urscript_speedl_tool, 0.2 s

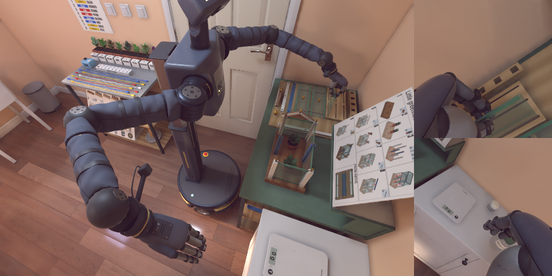R -113 555 111, 0 100 0, 96 0 -26, 96, tips 15 -12 123, 21 106 124, 4 106 125, -13 107 122, -28 104 102. L 662 780 872, 4 100 -9, -93 7 37, 0, tips 15 -40 124, 24 -53 125, 6 -53 125, -10 -40 64, -21 -39 58. Base. Camera 913, -6 79 61, 100 8 0

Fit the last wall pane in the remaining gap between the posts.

speedl(in_tool([0.000, 0.000, 0.000, 0.00, 0.00, 0.00]), a=5) # right
rq_move(0) # right
set_thumb([0.000, 0.000, 0.000]) # right
set_index([0.000, 0.000, 0.000]) # right
set_middle([0.000, 0.000, 0.000]) # right
set_ring([0.000, 0.000, 0.000]) # right
set_little([0.000, 0.000, 0.000]) # right
speedl(in_tool([0.002, -0.003, -0.032, 0.00, 0.00, 0.00]), a=5) # left
rq_move(255) # left
set_thumb([0.000, 0.000, 0.000]) # left
set_index([-0.001, 0.005, -0.003]) # left
set_middle([-0.002, 0.006, -0.004]) # left
set_ring([0.000, 0.000, -0.012]) # left
set_little([0.003, -0.005, -0.012]) # left
set_base([0.000, 0.000, 0.00])
